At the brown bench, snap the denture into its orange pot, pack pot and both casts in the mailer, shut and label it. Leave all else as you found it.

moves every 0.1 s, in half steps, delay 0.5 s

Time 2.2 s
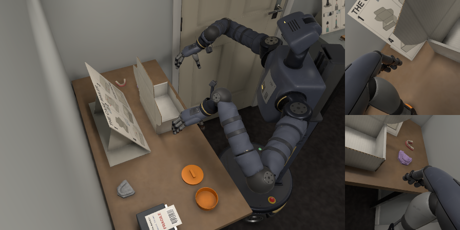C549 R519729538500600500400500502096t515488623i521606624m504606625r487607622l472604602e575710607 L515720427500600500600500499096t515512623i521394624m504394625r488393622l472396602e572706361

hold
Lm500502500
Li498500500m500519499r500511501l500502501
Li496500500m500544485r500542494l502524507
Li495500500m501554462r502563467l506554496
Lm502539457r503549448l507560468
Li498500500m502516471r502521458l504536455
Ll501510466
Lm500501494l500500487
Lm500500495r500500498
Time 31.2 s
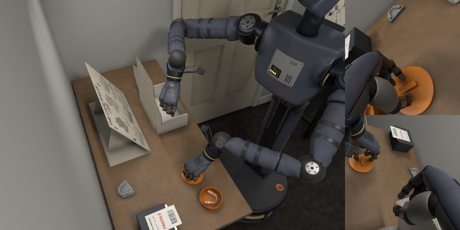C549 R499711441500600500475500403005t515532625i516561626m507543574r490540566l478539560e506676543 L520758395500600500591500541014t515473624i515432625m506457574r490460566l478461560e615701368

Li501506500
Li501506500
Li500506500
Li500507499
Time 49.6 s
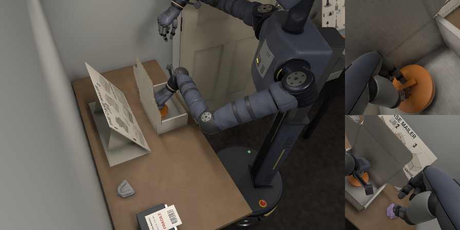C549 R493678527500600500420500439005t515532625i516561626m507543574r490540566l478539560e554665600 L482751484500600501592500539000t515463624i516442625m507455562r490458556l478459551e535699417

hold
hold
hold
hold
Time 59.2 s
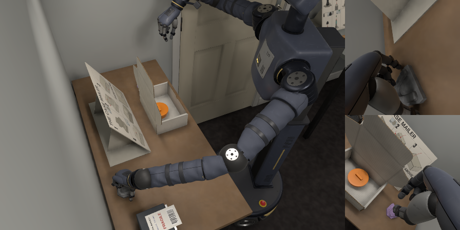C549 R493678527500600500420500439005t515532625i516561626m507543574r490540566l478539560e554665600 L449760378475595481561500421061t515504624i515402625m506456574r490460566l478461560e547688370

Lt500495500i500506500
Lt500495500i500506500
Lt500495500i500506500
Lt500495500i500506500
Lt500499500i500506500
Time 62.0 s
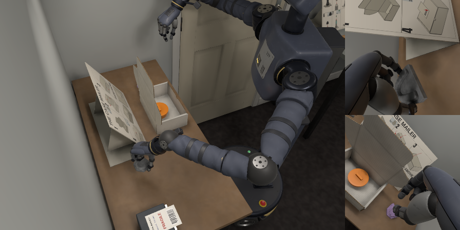C549 R493678527500600500420500439005t515532625i516561626m507543574r490540566l478539560e554665600 L469735396482595474582500443041t515492624i515417625m506455563r490458556l478459551e562672351

L566456572499464498500e440496543
L567464577499464498500e425488562
L566474581499464498500e419492577
L563484586499464496500e413480592
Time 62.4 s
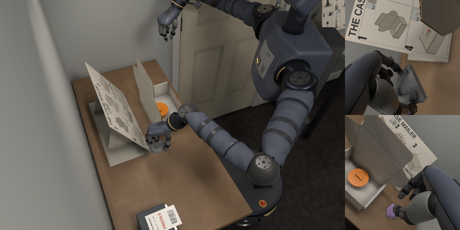C549 R493678527500600500420500439005t515532625i516561626m507543574r490540566l478539560e554665600 L484722409489595471595501467041t515492624i515417625m506455563r490458556l478459551e562671351

L560492591499464496500e411460608
L547504590499462498500e418440622
L534514587499462498500e432430623
Re500502500 L513526582499462498500e449442621
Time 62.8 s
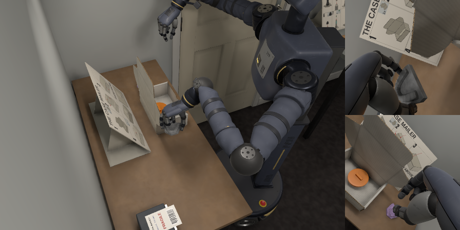C549 R493678527500600500420500439005t515532625i516561626m507543574r490540566l478539560e554665600 L499712424497595470600502494041t515492624i515417625m506455563r490458556l478459551e550670360

L491536576499462498500e465476615
L468546568500462498500
L449556562502464499500
L444558552500468500500
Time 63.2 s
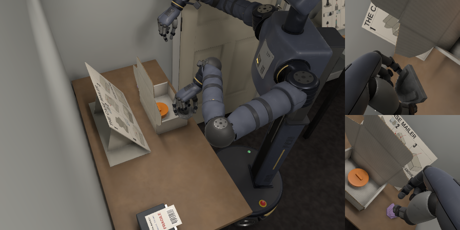C549 R493678527500600500420500439005t515532625i516561626m507543574r490540566l478539560e554665600 L512710443505595471598501522041t515492624i515417625m506455563r490458556l478459551e532662382

L446554544500472500500
L456542534502476500500
L471530526501484502500
L484516515501492502500
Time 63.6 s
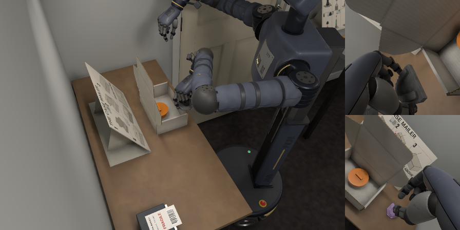C549 R494678527500600500420500439005t515532625i516561626m507543574r490540566l478539560e554666600 L511718460515595473587500549041t515492624i515417625m506455563r490458556l478459551e524657406

L493506504
hold
hold
L500502498
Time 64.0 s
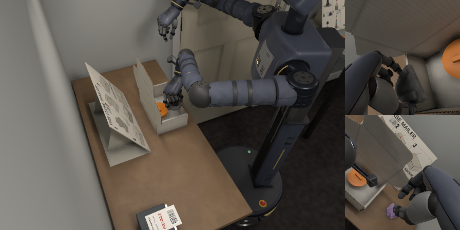C549 R493678527500600500420500439005t515532625i516561626m507543574r490540566l478539560e554666600 L500730470521595477574500567041t515492624i515417625m506455563r490458556l478459551e523666421

L499518498e504522501
L497540497e507542504
L497558497500498500500e511552505
L500568498e513558505
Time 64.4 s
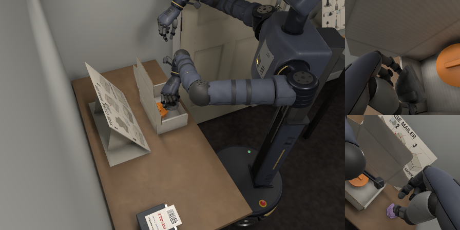C549 R493678527500600500420500439005t515532625i516561626m507543574r490540566l478539560e554666600 L498732472521595478572500570041t515492624i515417625m506455563r490458556l478459551e524668425

L500568500e517560506
L500562500
L502550500e515540506
L502540500e516538504
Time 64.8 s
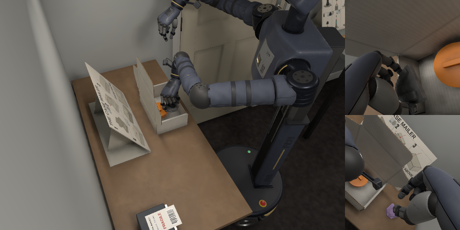C549 R493678527500600500420500439005t515532625i516561626m507543574r490540566l478539560e554665600 L497736472521595478572500570041t515492624i515417625m506455563r490458556l478459551e524672424

L500532500
L500524498
L502514499
L500504500
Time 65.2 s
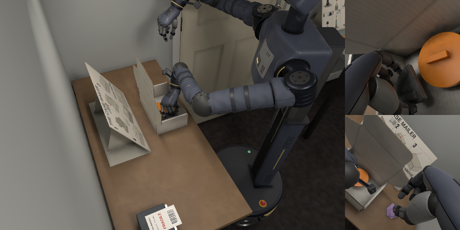C549 R493678527500600500420500439005t515532625i516561626m507543574r490540566l478539560e554666600 L497751472522595478571500570041t515492624i515417625m506455563r490458556l478459551e528684426

hold
hold
R498480500502496500500t500497500i499504500 Lt501488500i501512499r500499500
R495456503501490502500t500488500i499512500 Lt500496500i500504500
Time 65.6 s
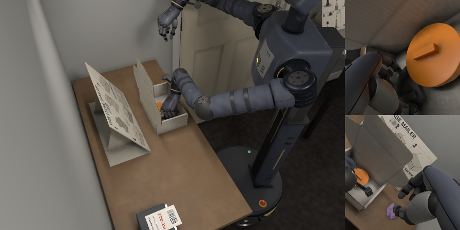C549 R493678527500600500420500439005t515532625i516561626m507543574r490540566l478539560e554666600 L497759472522595478571500570041t515492624i515417625m506455563r490458556l478459551e530690427

R482436506503484505500t500480500i499520500 Lt500501500i500499500r500501500
R468430513505480505500t500475500i500525500 Lt500502500i500498500r500501500
R443442523507478506500t500474500i500526500 Lt500503500i500497500
R422464532507476506500 L500498500t500503500i500497500
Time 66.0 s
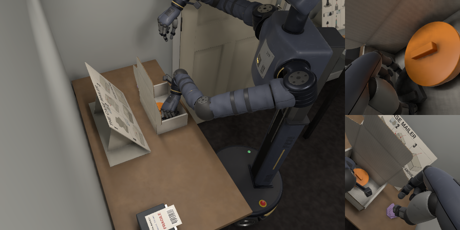C549 R493678527500600500420500439005t515532625i516561626m507543574r490540566l478539560e554666600 L497759472521595478571500570041t515492624i515418625m506455563r490458556l478459551e530690427

R414490538505476505500 L500478500t500502500i500496500m500500501r500500501l500500501
R414512538504478507500 L500452500t500499500m500501505r500500503l500500503
R426542531506476510500 L500432500m500502507r500501503l500501503
R445568523506476510500 L502420499m500501507r500501506l501502505e483460485
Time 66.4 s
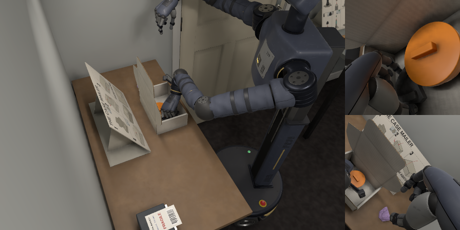C549 R489666529497600502428500431034t515513625i515581626m507543574r490540566l478539560e549661596 L497759472521595478571500570044t515494624i515416625m506455563r490458556l478459551e530690427

R469588515504478509500e509536506 L511414497500502500500m500500506r500501505l501501503e478436482
R488598507502478509500e521542516 L526416494502506500500r500500504l500500503e477420476
R499602504502480509500 L559438486504512501500r500500502l500500502e484430459
R502602500502480509500 L590466477505518503500m500500501r500500502e491448454
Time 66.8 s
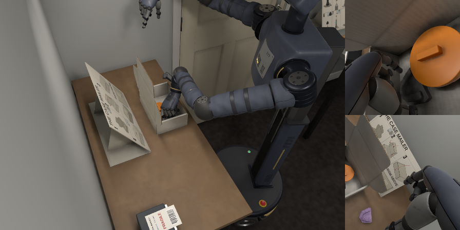C549 R474662536493600505440500420061t515495625i515599626m507543574r490540566l478539560e541659589 L497756472521595478571500570049t515497624i515412625m506455564r490458557l478459552e529688426

R502600500502480507500 L602478470507522504500r500500502e494442459
R500600500502482507500 L603480468507522504500l501500501e495426472
R500602500502482507500 L600478463507522504500e497424479
R500602502502480507500 L589472456507522504500e502444466
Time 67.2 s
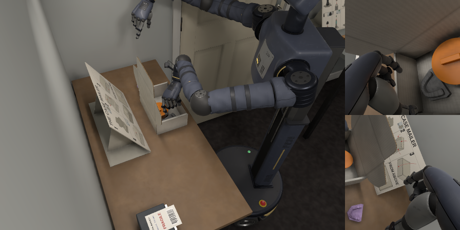C549 R463681541485599506457499410061t515495625i515599626m507543574r490540566l478539560e542667589 L500736471520596479573500569047t515495624i515411625m506457573r490460563l478460557e525675421

R500600502502480507500 L557462436508524502500l500501501e513450433
R500598500502480507500 L521454417508524502500
R499592498502482507500 L486456408510524502500
R501586496500484506500 L460464412510524502500
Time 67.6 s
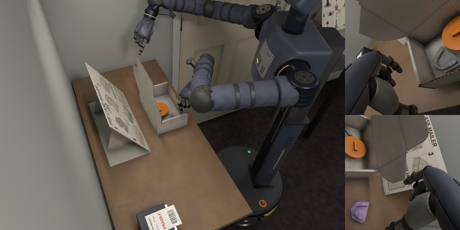C549 R463703541479598505471499404061t515495625i515599626m507543574r490540566l478539560e547677591 L520730465513597481583500556047t515495624i515411625m506457574r490460566l478460559e523661413

R500564500500488506500 L438472420508522502500
R500544502501492504500 L425480430508522502500
R500522502 L420482432510522502500
L420484432510522502500e589498415
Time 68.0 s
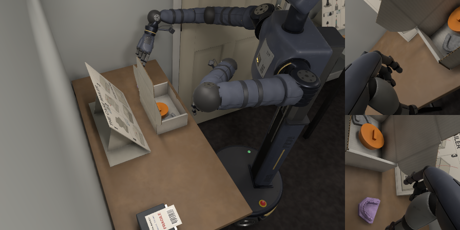C549 R462725542473596503486499401061t515495625i515599626m507543574r490540566l478539560e549685589 L532721452506599485591500540047t515495624i515411625m506457574r490459566l479461560e526649398

L424484433508520502500
L433484440508518502500
L447488456508514502500
L464492470503510503500
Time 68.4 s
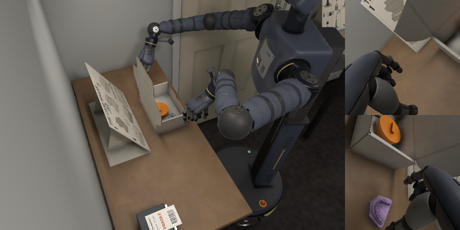C549 R462740541469595501496500400061t515495625i515599626m507543574r490540566l478539560e550691586 L520715435503600492597499524047t515495624i515411625m506457574r490459566l479461560e543643367

L481496485501504502500
hold
L500500500500500500500
hold
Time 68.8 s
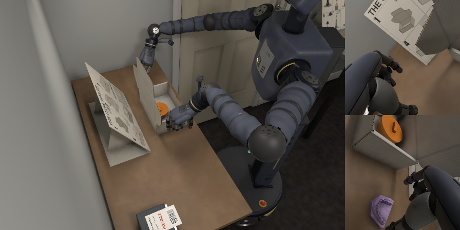C549 R462741541469595501496500400061t515495625i515599626m507543574r490540566l478539560e550692586 L503712421501600498600499508047t515495624i515411625m506457574r490459566l479461560e560643352

hold
R495518503500498500500
R488536505500496500500
R482550506500494500500
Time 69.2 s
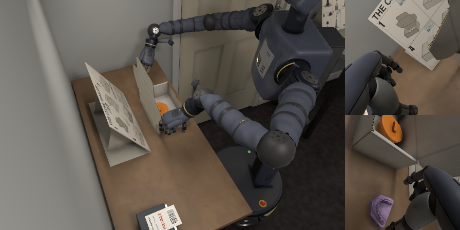C549 R462741541469595501496500400061t515495625i515599626m507543574r490540566l478539560e550692586 L498711417500600500600500504047t515495624i515411625m506457574r490459566l479461560e564644349

R480556507500494500500
R483554504
R485546500500498500500
R487536501
R492526500
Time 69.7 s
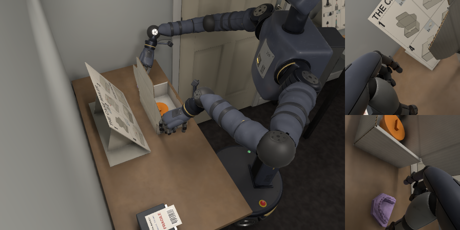C549 R461745542469595501497500400061t515495625i515599626m507543574r490540566l478539560e549693584 L498711417500600500600500504047t515495624i515411625m506457574r490459566l479461560e564644349

R496514501
hold
R500500500
hold
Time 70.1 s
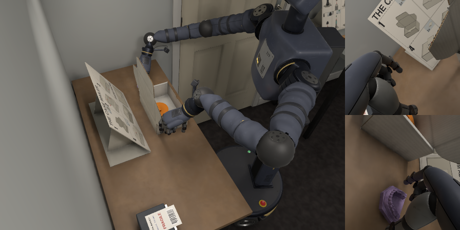C549 R457757542469595499500499400061t515495625i515599626m507543574r490540566l478539560e544697577 L498711417500600500600500504047t515495624i515411625m506457574r490459566l479461560e564644349

Rt500503500i500497500
Rt500504500
Ri500497500
Rt500504500i500497500
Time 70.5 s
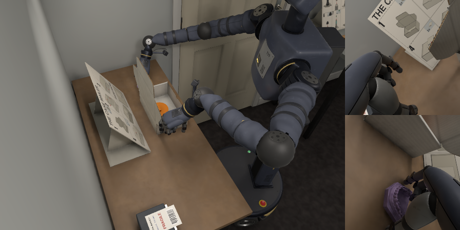C549 R455760543469595499501500400061t515495625i515599626m507543574r490540566l478539560e543697574 L498711417500600500600500504047t515495624i515411625m506457574r490459566l479461560e564644349

Rt500504500
Rt501504500i501497500
Rt501504500i501497500
Rt501504500i500497500
Rt501505500i500496500
Rt501505500i500496500
Ri500496500
Rt500505500i500496500
Rt500505500i500496500
Ri500501500
Rt501505500i501495500
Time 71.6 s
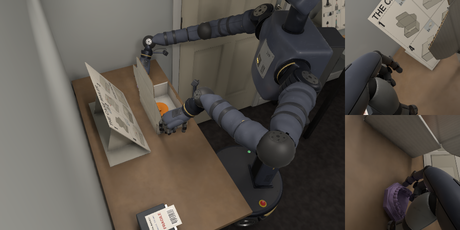C549 R456760543469595500501500400048t514504624i515590626m507543574r490540566l478539560e543697574 L498711417500600500600500504047t515495624i515411625m506457574r490459566l479461560e564644349

Rt501510500i501489500m500500497r500500497l501500498
Rt502515500i501484500
Rm500500497r500500497l501500497
Rt502516499i501485499m500500497r500500497
Rm500500497r500500497l500500498
Rm500500497r500500497l500500498
R500498500
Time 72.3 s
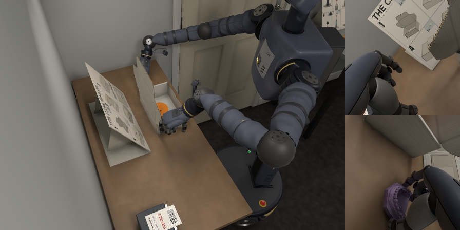C549 R456760543469595500500500400043t514507624i515587625m507543572r490540564l479539558e543697574 L498711417500600500600500504047t515495624i515411625m506457574r490459566l479461560e564644349

R504478501m500500497r500501497l500501498
R511456499500502500500e512484534
R514438495500506500500t500516499m500500497l500501498
R517432490500512500500m500501498r499501498l500501498
R517432484500522500500
R517436475500530500500
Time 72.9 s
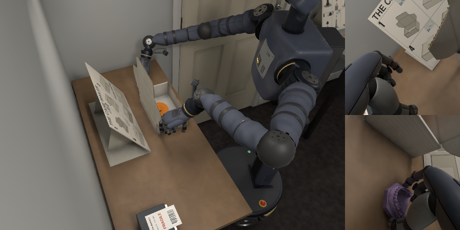C549 R456760543469595500501500400042t515508624i515586625m507544567r490540560l479539555e543697574 L498711417500600500600500504047t515495624i515411625m506457574r490459566l479461560e564644349

R516438471498534500500m500501499r500502499l500501499
R518440469498536500500
R521448466500536500500
R524458461500536500500
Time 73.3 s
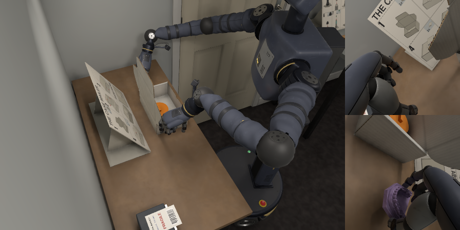C549 R458748542469595502496500400042t515508624i515586625m507544564r490541557l478541552e547694582 L498711417500600500600500504047t515495624i515411625m506457574r490459566l479461560e564644349

R526470453498536500500
R529480450498536500500
R534492445500536498500
R535500441500536498500
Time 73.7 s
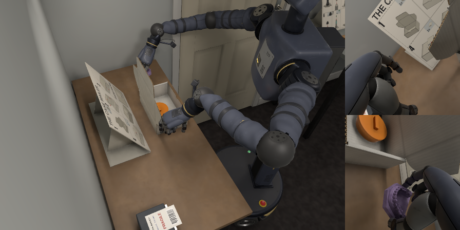C549 R462735536471595509471500404043t515508624i515586625m507545563r490543556l478542551e551690589 L498711417500600500600500504047t515495624i515411625m506457574r490459566l479461560e564644349

R536506439500536500500
R533510442500536500500
R530514448500534500500
R528518453500530500500
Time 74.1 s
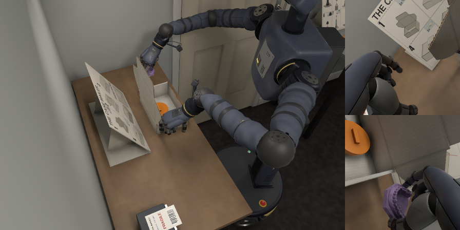C549 R468727526474595516446500416043t515508624i515586625m507545563r490543555l478542551e552689590 L498711417500600500600500504047t515495624i515411625m506457574r490459566l479461560e564644349

R521514466500524500500e487520468
R514510477500516500500e489510477
R507506489
R503502497500502500500
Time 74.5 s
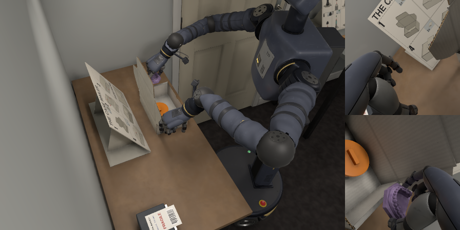C549 R476729514480595523425500433043t515508624i515586625m507545563r490543555l478542551e549695584 L498711417500600500600500504047t515495624i515411625m506457574r490459566l479461560e564644349

hold
hold
R506524501
R510548502
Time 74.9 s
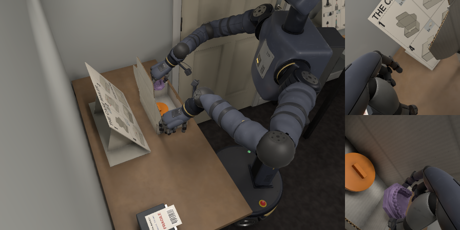C549 R480732506484595526414500448043t515508624i515586625m507545563r490543555l478542551e546699576 L498711417500600500600500504047t515495624i515411625m506457574r490459566l479461560e564644349

R509566504
R503572505
R501564504
R501550502
